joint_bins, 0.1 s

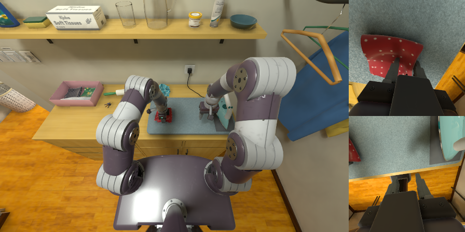R joints -1 13 20 113 -1 33 -1, 391 -188 1071, 0 0 -100, 3 -100 0, 46. L joints -15 39 32 83 -2 23 -73, 464 80 925, 4 0 -100, -100 0 -4, 40. Torso joints 812. Base. Head 0 57. Camera 10 -1 1674, 54 0 -84, 0 -100 0

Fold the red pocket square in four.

128 128 128 128 128 128 128 125 128 129 127 127 128 129 128 90 128 128 128 128 128 128
